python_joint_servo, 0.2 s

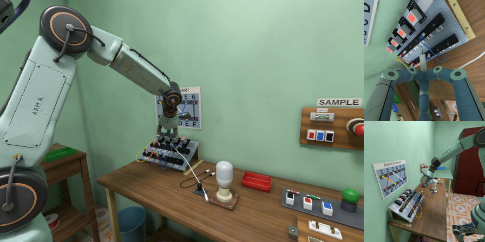R joints 15 8 105 48 50 111, 509 2 201, 39 44 -80, -80 -27 -54, 0, tips 0 -6 134, 7 4 134, -6 3 133. Torso joints 172. Base. Camera -100 -491 418, 82 55 -19, 55 -84 -5
arm.servo_j([0.264, 0.131, 1.835, 0.846, 0.865, 1.944])
arm.gripper.move(0.000)
arm.move_thumb(0.000, -0.006, 0.134)
arm.move_index(0.007, 0.004, 0.134)
arm.move_middle(-0.006, 0.003, 0.133)
torso.move(0.172)
base.move(0.000, 0.000, 0.000)

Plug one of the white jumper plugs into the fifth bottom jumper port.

arm.servo_j([0.277, 0.030, 1.881, 0.806, 0.703, 1.784])
arm.gripper.move(0.006)
arm.move_thumb(0.000, 0.008, 0.122)
arm.move_index(-0.012, -0.007, 0.116)
arm.move_middle(0.012, -0.007, 0.116)
